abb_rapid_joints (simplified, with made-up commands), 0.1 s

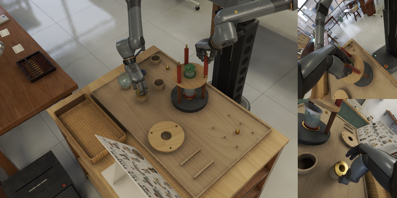R joints 73 29 -92 70 109 -31 -35, 615 39 100, 1 2 -100, 25 97 2, 71, tips 17 3 124, 28 91 125, 6 90 125, -13 40 67. L joints 62 111 -67 134 136 -55 -68, 385 260 302, -1 1 -100, 0 100 1, 11, tips 17 -33 123, 25 -61 124, 6 -60 124, -14 -43 56. Torso joints 774. Base. Camera 1092 943 1173, -33 -57 -75, -81 58 -9
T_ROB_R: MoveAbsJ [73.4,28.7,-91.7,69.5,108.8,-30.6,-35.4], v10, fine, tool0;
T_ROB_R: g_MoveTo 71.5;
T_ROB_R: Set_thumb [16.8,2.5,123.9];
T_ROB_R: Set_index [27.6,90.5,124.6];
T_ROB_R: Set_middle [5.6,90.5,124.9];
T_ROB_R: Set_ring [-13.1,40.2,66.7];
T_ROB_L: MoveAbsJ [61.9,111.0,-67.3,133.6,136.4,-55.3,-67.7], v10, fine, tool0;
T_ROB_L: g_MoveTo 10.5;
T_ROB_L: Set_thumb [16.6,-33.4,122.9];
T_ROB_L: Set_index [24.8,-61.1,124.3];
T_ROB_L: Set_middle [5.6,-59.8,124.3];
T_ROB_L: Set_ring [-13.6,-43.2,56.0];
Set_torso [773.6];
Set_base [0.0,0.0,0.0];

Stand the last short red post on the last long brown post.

T_ROB_R: Set_thumb [17.0,2.6,123.9];
T_ROB_R: Set_index [27.4,90.6,124.6];
T_ROB_R: Set_middle [5.6,90.7,124.9];
T_ROB_R: Set_ring [-13.2,40.5,65.9];
T_ROB_L: MoveAbsJ [61.8,110.9,-67.3,133.8,136.3,-54.9,-67.6], v30, fine, tool0;
T_ROB_L: g_MoveTo 0.0;
T_ROB_L: Set_thumb [19.5,-56.8,113.8];
T_ROB_L: Set_index [23.8,-49.1,120.1];
T_ROB_L: Set_middle [5.6,-47.9,119.1];
T_ROB_L: Set_ring [-13.4,-43.3,56.0];
Set_base [0.1,0.0,0.0];
